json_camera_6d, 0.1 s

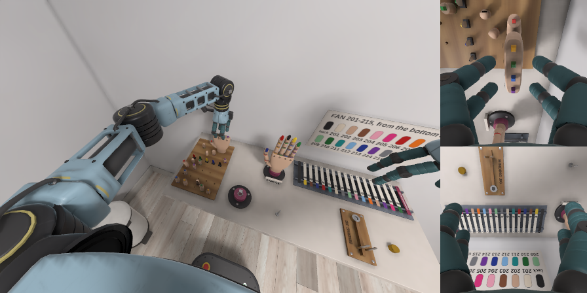R 430 80 330, 0 66 75, -94 -24 22, 112, tips 19 -66 131, 19 66 131, -19 66 131, -19 -66 131. L 7 -67 693, 0 67 74, 33 -70 63, 40, tips 19 29 131, 19 -28 131, -19 -28 131, -19 28 131. Base. Camera 616, 0 -66 -75
{"right": {"position": [0.430, 0.080, 0.330], "rotation": [-0.328, 0.707, -0.627, -0.945, -0.244, 0.219], "gripper": 0.112, "thumb": [0.019, -0.066, 0.131], "index": [0.019, 0.066, 0.131], "middle": [-0.019, 0.066, 0.131], "ring": [-0.019, -0.066, 0.131]}, "left": {"position": [0.007, -0.067, 0.693], "rotation": [-0.943, -0.246, 0.226, 0.334, -0.702, 0.629], "gripper": 0.040, "thumb": [0.019, 0.029, 0.131], "index": [0.019, -0.028, 0.131], "middle": [-0.019, -0.028, 0.131], "ring": [-0.019, 0.028, 0.131]}, "base": [0.000, 0.000, 0.000]}

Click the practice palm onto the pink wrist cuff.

{"right": {"position": [0.430, 0.079, 0.330], "rotation": [-0.328, 0.707, -0.627, -0.945, -0.243, 0.220], "gripper": 0.112, "thumb": [0.019, -0.066, 0.131], "index": [0.019, 0.066, 0.131], "middle": [-0.019, 0.066, 0.131], "ring": [-0.019, -0.066, 0.131]}, "left": {"position": [0.007, -0.062, 0.698], "rotation": [-0.943, -0.246, 0.225, 0.334, -0.703, 0.629], "gripper": 0.041, "thumb": [0.019, 0.028, 0.131], "index": [0.019, -0.028, 0.131], "middle": [-0.019, -0.028, 0.131], "ring": [-0.019, 0.029, 0.131]}, "base": [0.000, 0.000, 0.000]}
